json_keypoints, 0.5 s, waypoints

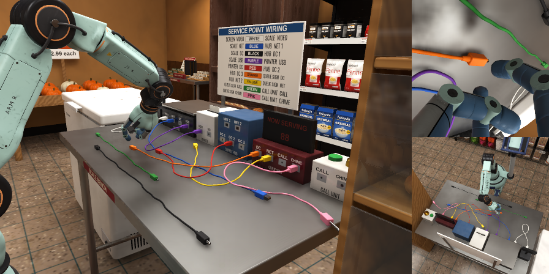R 445 238 845, -9 58 -81, -12 80 59, 31, tips 0 28 102, 18 11 147, -18 11 147. Base. Camera 31 -738 1153, 57 77 -28, 81 -59 1
{"arm": {"points": [455.3, 168.3, 942.1, 447.9, 217.6, 830.0, 441.8, 258.7, 860.2], "thumb": [0.0, 28.5, 102.4], "index": [18.3, 10.9, 146.8], "middle": [-18.3, 10.8, 146.6]}, "base": [0.0, 0.0, 0.000]}

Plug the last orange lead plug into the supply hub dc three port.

{"arm": {"points": [455.8, 173.8, 908.2, 447.7, 222.9, 796.0, 440.9, 264.1, 826.4], "thumb": [0.0, 28.3, 101.9], "index": [18.4, 11.0, 146.9], "middle": [-18.2, 10.0, 146.0]}, "base": [0.0, 0.1, 0.000]}
